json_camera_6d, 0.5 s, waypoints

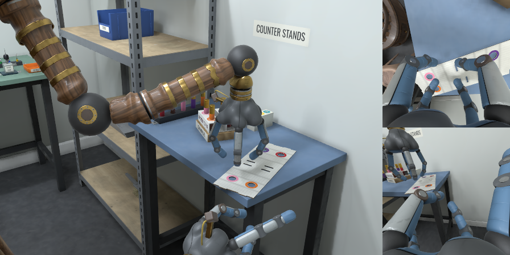R 125 224 868, 67 -30 68, 46 89 -6, 20, tips 0 -20 179, 146 0 158, 0 19 178, -146 0 157. L 139 76 1102, 2 89 46, 15 -46 88, 65, tips 0 42 179, 42 0 179, 0 -42 179, -42 0 179. Base. Camera 1366, 0 -91 -40
{"right": {"position": [0.125, 0.224, 0.868], "rotation": [0.584, -0.350, -0.732, 0.458, 0.887, -0.058], "gripper": 0.020, "thumb": [0.000, -0.020, 0.179], "index": [0.146, 0.000, 0.158], "middle": [0.000, 0.019, 0.178], "ring": [-0.146, 0.000, 0.157]}, "left": {"position": [0.139, 0.076, 1.102], "rotation": [-0.989, -0.053, 0.141, 0.149, -0.455, 0.878], "gripper": 0.065, "thumb": [0.000, 0.042, 0.179], "index": [0.042, 0.000, 0.179], "middle": [0.000, -0.042, 0.179], "ring": [-0.042, 0.000, 0.179]}, "base": [0.000, 0.000, 0.000]}

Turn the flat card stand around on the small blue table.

{"right": {"position": [0.125, 0.224, 0.867], "rotation": [0.584, -0.349, -0.733, 0.458, 0.887, -0.057], "gripper": 0.020, "thumb": [0.000, -0.020, 0.178], "index": [0.146, 0.000, 0.158], "middle": [0.000, 0.020, 0.178], "ring": [-0.147, 0.000, 0.157]}, "left": {"position": [0.145, 0.074, 1.082], "rotation": [-0.917, 0.198, -0.346, -0.399, -0.411, 0.820], "gripper": 0.065, "thumb": [0.000, 0.042, 0.179], "index": [0.043, 0.000, 0.179], "middle": [0.000, -0.042, 0.179], "ring": [-0.042, 0.000, 0.179]}, "base": [0.000, 0.000, 0.000]}
